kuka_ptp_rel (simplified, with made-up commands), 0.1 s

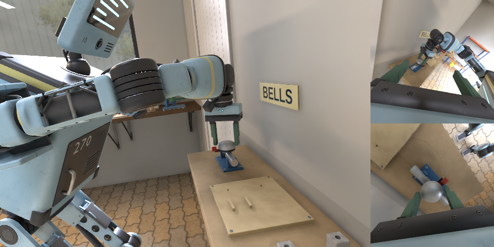R joints 129 3 -98 67 -78 87 169, 568 16 79, 0 0 -100, -96 28 0, 59. L joints 20 68 36 137 -60 47 -2, 402 256 268, 51 -84 -19, -76 -55 35, 110. Torso joints 376. Base. Camera 558 -683 315, -16 96 -23, 98 13 -13

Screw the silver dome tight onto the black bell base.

R: PTP_REL {A1 -0.01, A2 0.04, A3 0.14, A4 0.05, A5 -0.08, A6 0.11, A7 -1.84}
R: GRIP(65.6)
